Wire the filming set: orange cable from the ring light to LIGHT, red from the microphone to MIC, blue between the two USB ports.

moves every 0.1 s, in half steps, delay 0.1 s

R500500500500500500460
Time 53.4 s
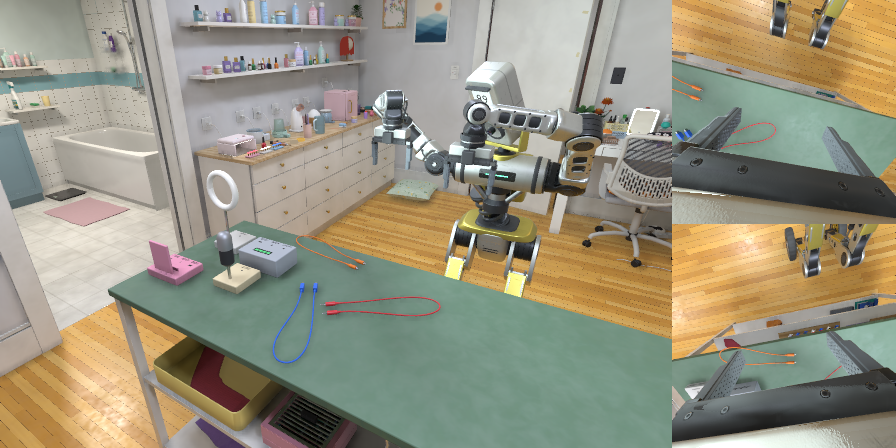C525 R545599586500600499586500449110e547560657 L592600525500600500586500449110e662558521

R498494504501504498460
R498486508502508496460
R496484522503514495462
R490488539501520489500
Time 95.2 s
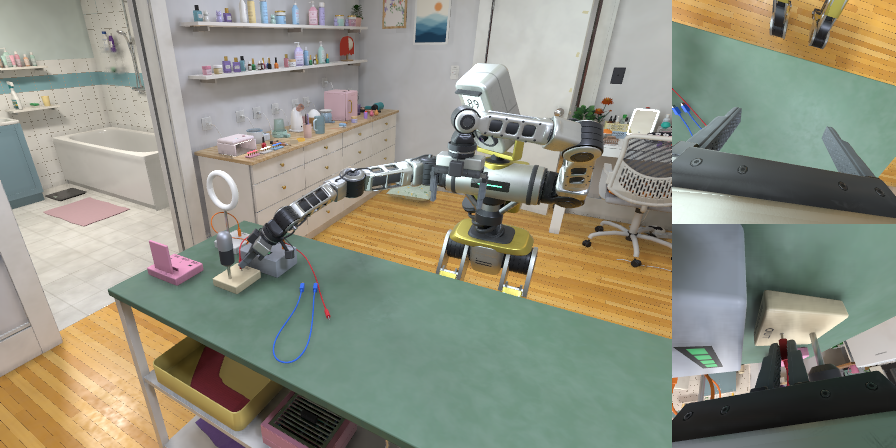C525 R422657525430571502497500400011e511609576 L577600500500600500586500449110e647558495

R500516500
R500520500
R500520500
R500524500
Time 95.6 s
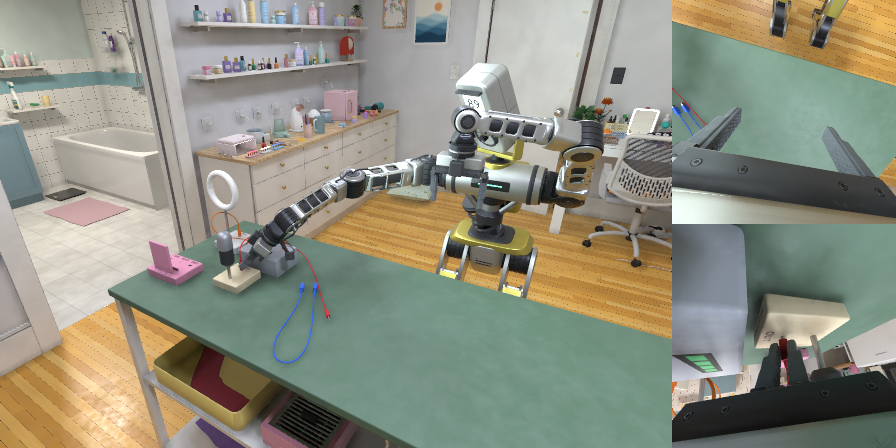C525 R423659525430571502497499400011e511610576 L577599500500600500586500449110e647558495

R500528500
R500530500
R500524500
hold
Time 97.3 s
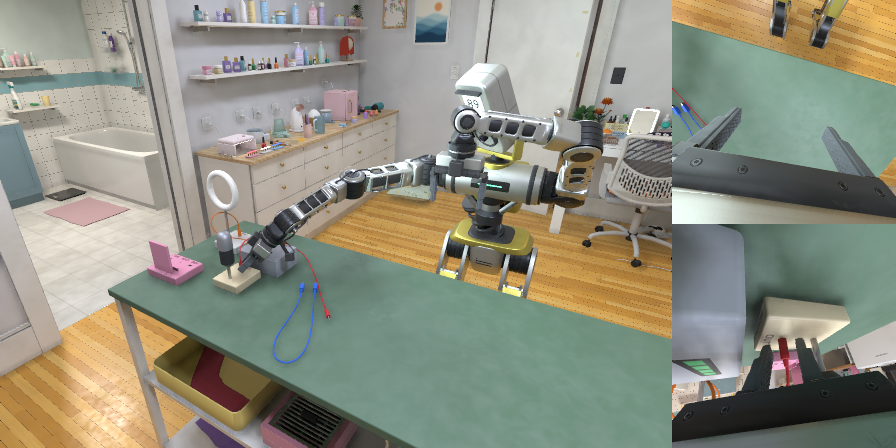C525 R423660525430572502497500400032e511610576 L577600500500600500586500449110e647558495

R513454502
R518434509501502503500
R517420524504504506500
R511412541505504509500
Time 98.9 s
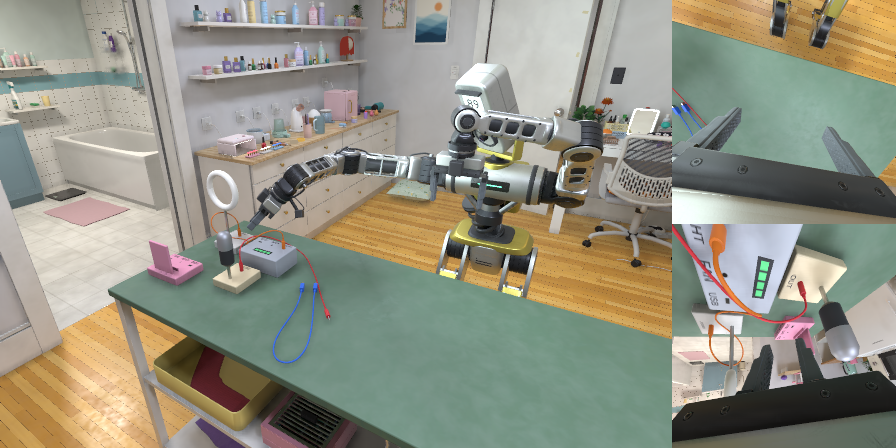C525 R430629538430572501498500400032e507597598 L577599500500600500586500449110e647558495

R501456498e501456498 L500456500e500458500
R500450500e501456498 L500448500e498456504
R500450500e501456498 L500450500e498458504
R500458500e501460498 L500458500e500460500
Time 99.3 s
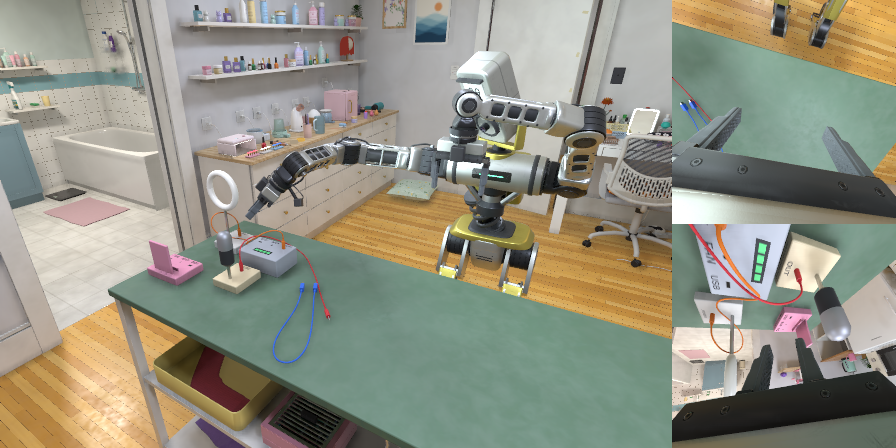C525 R430618538430572501498500400032e507585598 L577587500500600500586500449110e647547496

R500460500e500460500 L500462500e501460498
R500462500e500460500 L500462500e501460498
R500460500e500460500 L500462500e500460500
R500462500e500462500 L500462500e500460500
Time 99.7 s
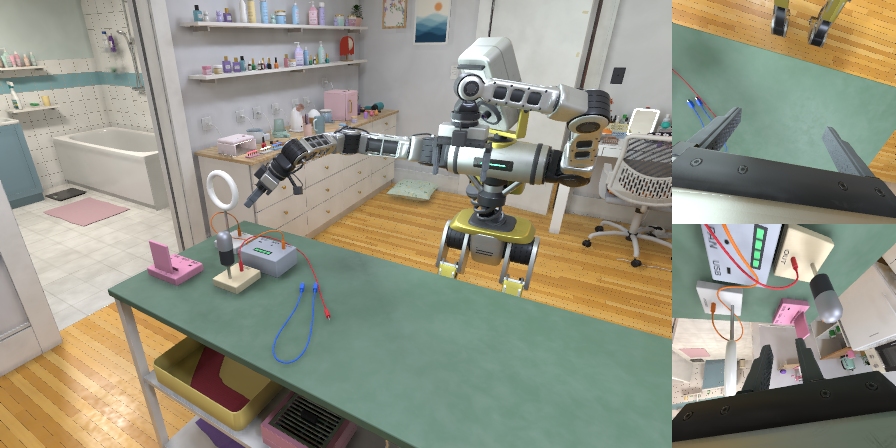C525 R430610538430572501498500400032e507579598 L577580500500600500586500449110e647541496

R500470500e500462500 L500468500e502462496
R500484500e499474502 L500482500e502472496
L500496500
hold
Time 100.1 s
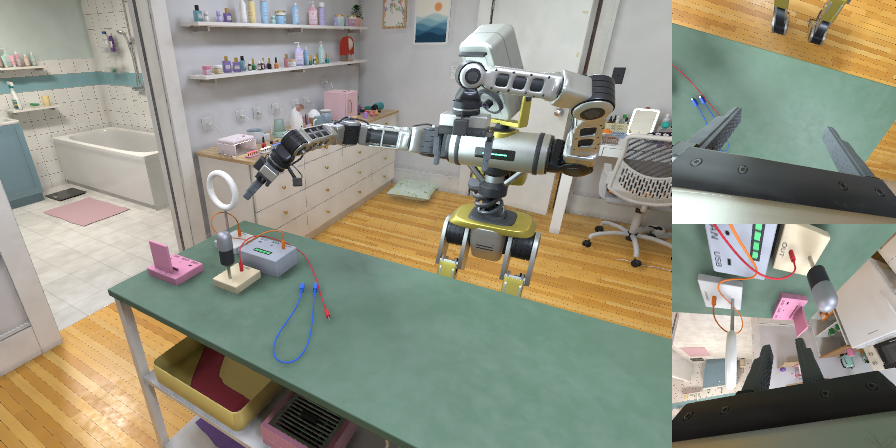C525 R430605538430572501498500400032e507571598 L577574500500600500586500449110e647533495

hold
hold
hold
B499500502
B499500507
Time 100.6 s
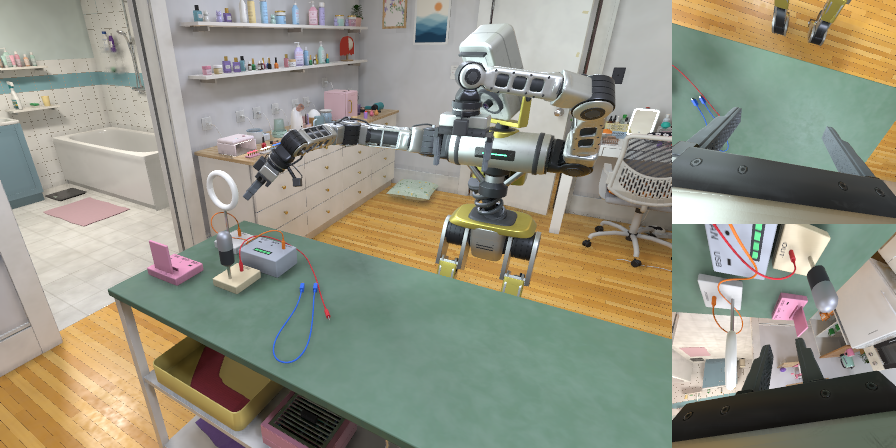C525 R430605538430572501498500400032e507571598 L577574500500600500586500449110e647533496

B500500514
B501500521
B500500527
R501500498 L501500498 B500500534
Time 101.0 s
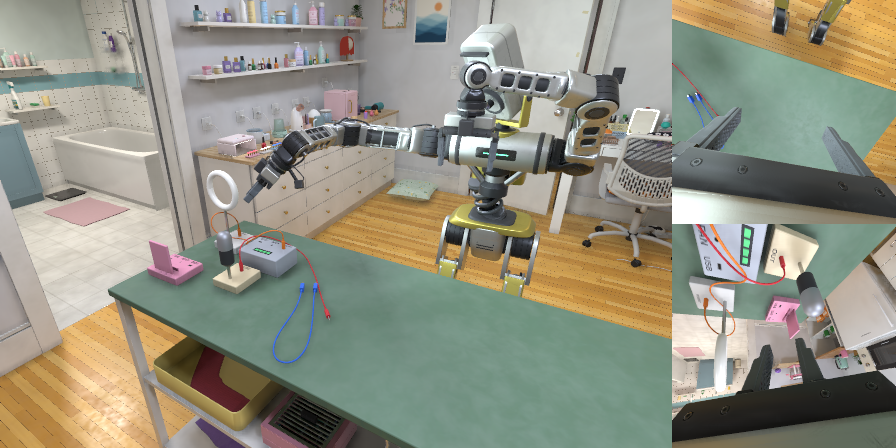C525 R432605530430572499502500400032e507571593 L580574498500600500588500453110e651533496

R501498498 B500500540
B500500546
B500500552
R503500499 L502500501 B500500557
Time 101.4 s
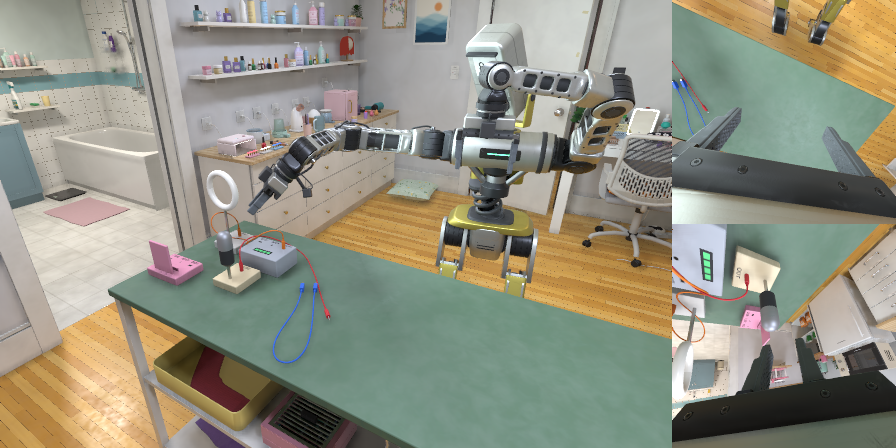C525 R442605501431572489516500401032e507571571 L592574491500600500594500465110e665533500

B500500562
B500500567
B500500570
B500500573
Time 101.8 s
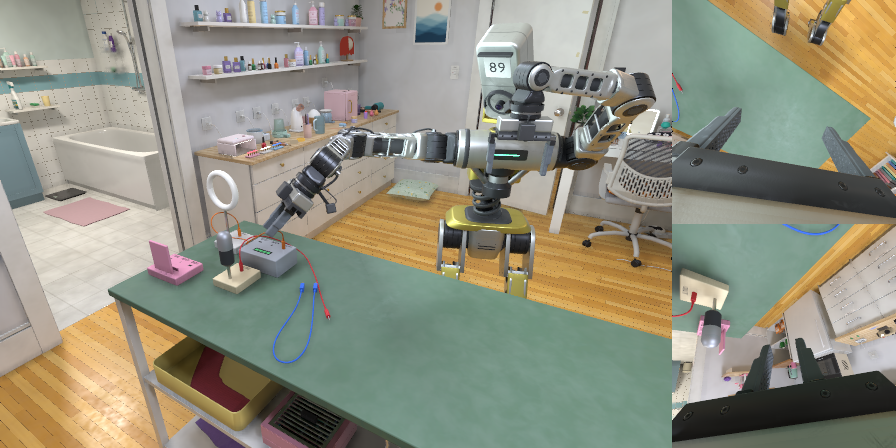C525 R462605465435572476535500406032e512571546 L611575484500600500599500484110e681533507

B500500577
R501498498 B500500579
B500500581
L502500501 B500500582
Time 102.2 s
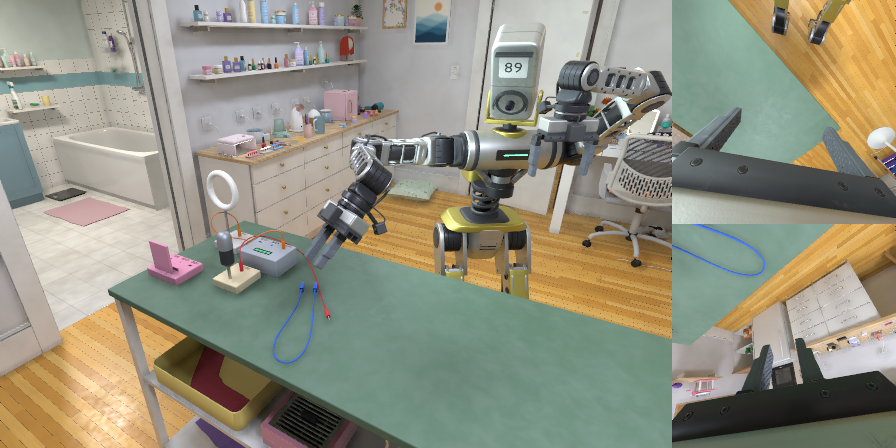C525 R495604427442572461556500417032e525571517 L635575482500600500600500508110e698533521

B500500583
B500500583
R500500500 B500500582
B500500581
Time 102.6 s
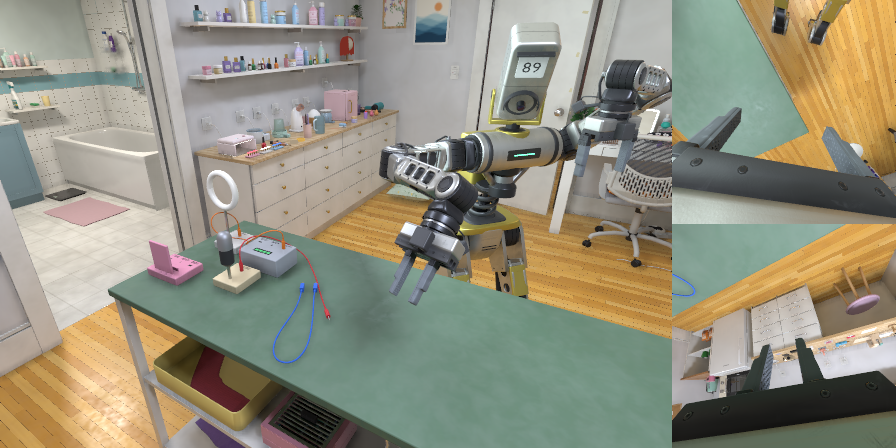C525 R533604399452572449573500432032e539571497 L658575484500600500595500530110e709533534

B500500579
B500500577
B500500575
B500500572
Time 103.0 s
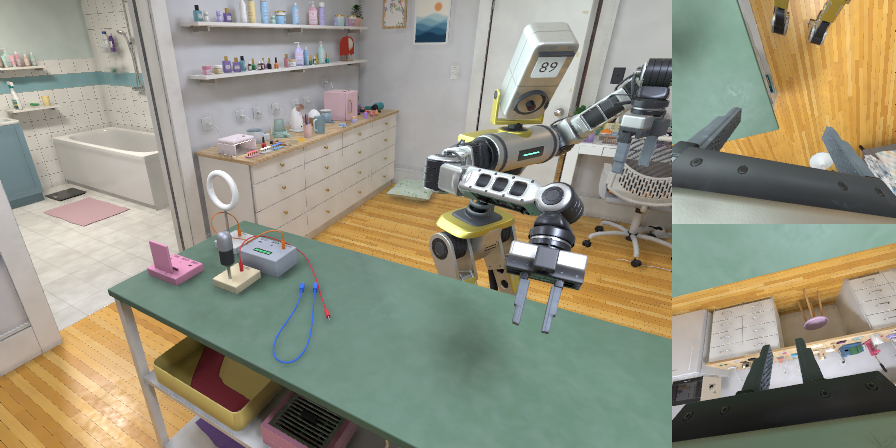C525 R581604380466572439587500451032e563571476 L681575493500600500585500553110e719533553

B500500567
B500500563
R497500501 L498500499 B500500558
B500500553
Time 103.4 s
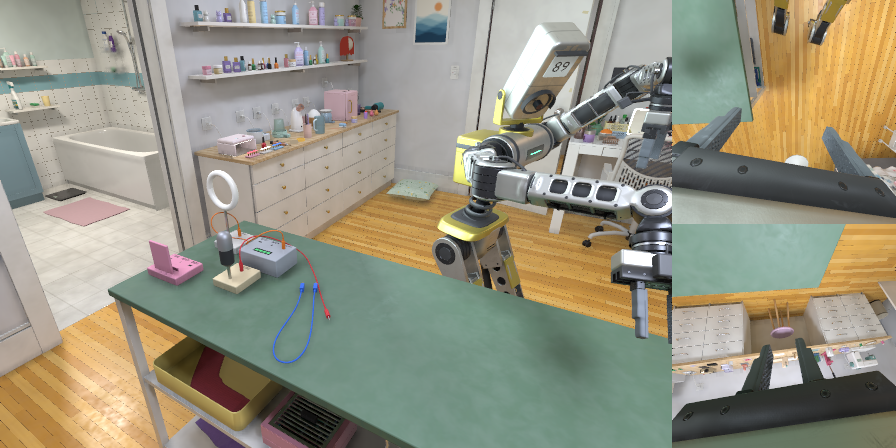C525 R625604373480572433596500471032e587571463 L699575505500600500572500569110e723533571

B500500548
B500500542
R498500499 B500500535
B500500529
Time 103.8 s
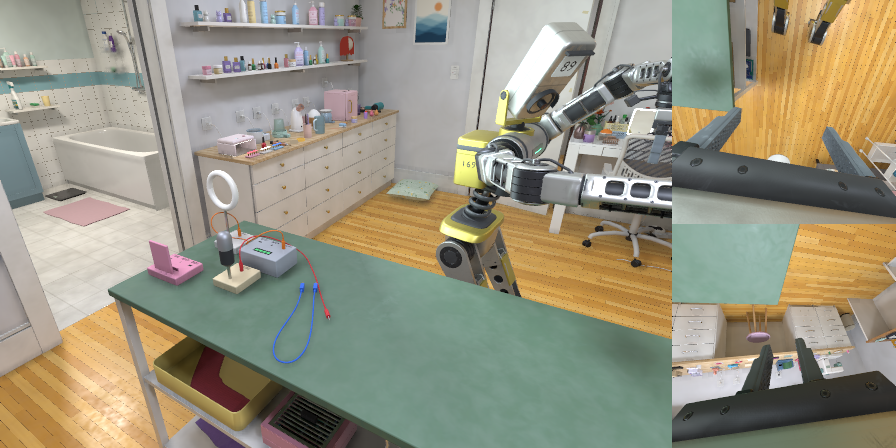C525 R656604374490572431599500486032e605571458 L710575515500600500561500579110e723533585

B500500523
B500500516
R496500500 L499500497 B500500509
B499500503
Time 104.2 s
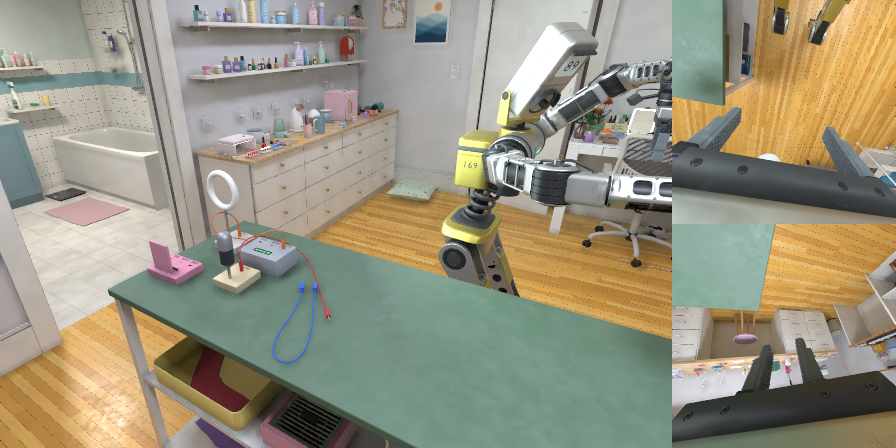C525 R672604376495572430600500493032e615571456 L715575521500600500555500584110e723533591

R498500499 B494500500
B487500500
B480500500
B472500500
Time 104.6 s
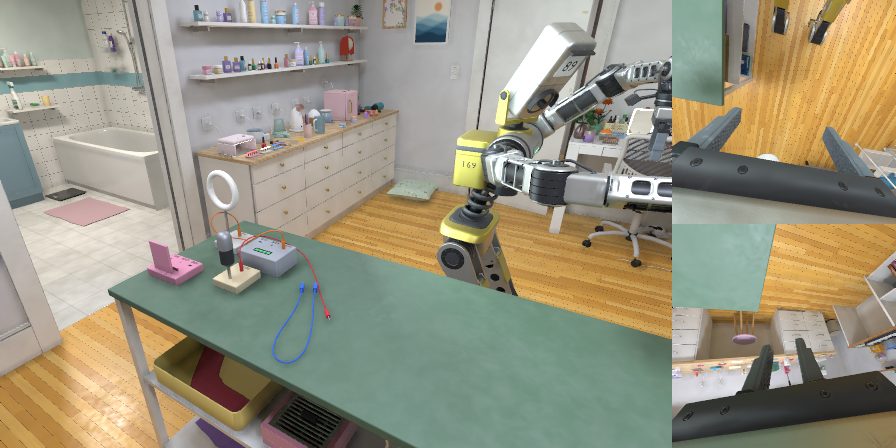C525 R669605378496572430600500494032e610571458 L712575523500600500554500584110e719533594

B465500501
L497498501 B459500501
B453500501
B448500501
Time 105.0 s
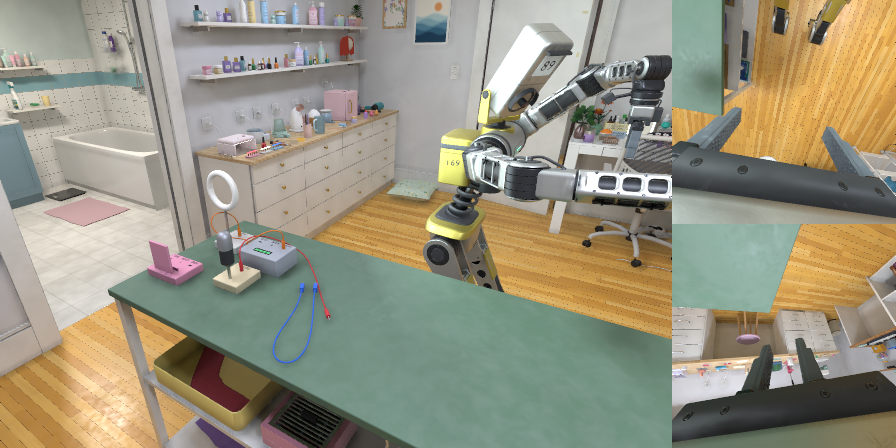C525 R655605387496572430600500494032e596571468 L699575532500600500554500584110e704533604

B443500501
B439500501
B435500501
B433500501
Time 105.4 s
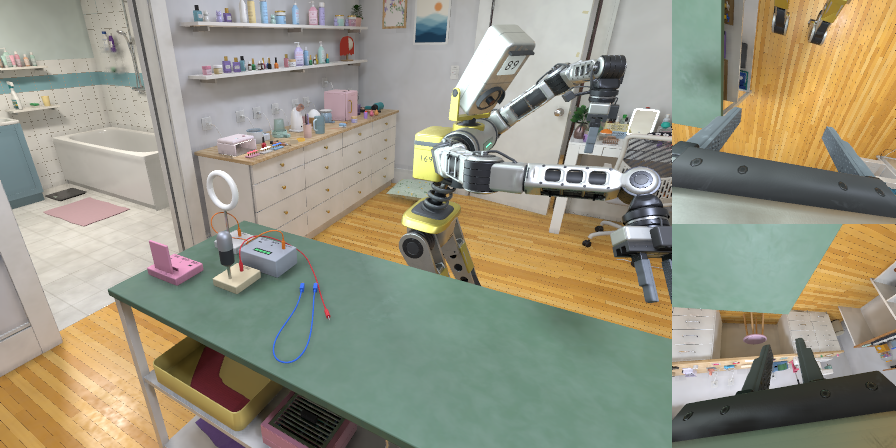C525 R634605402496572430600500494032e574571483 L677574546500600500554500584110e681533619

B431500501
B430500501
B430500501
B430500501
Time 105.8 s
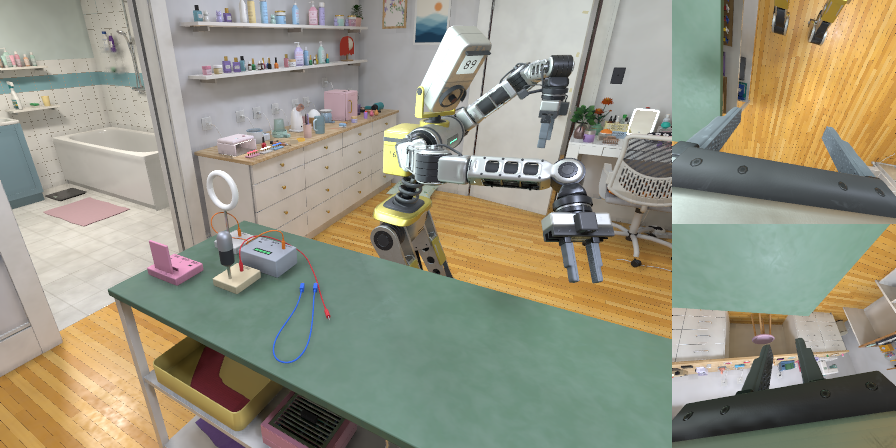C525 R612605416496572430600500494032e555571495 L655574561500600500554500584110e662533632

B431500501
B434500501
B437500501
B440500501
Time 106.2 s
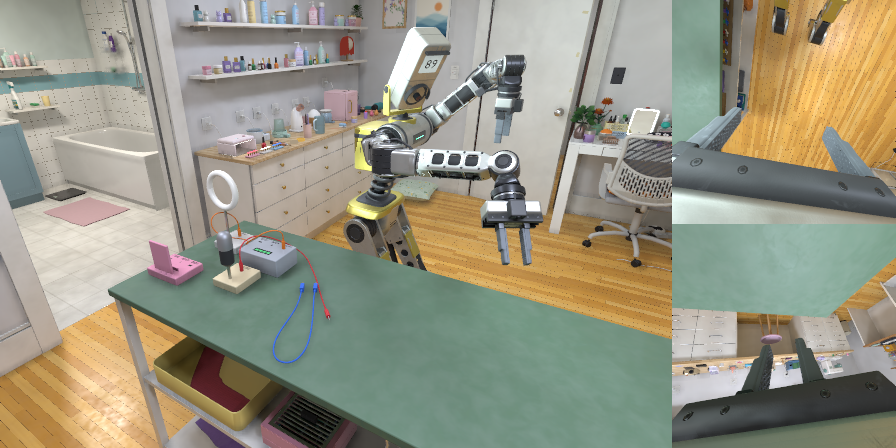C525 R587604433496571430600500495032e530571512 L629574578500600500554500584110e636533648

B444500501
B450500501
B456500501
B462500501
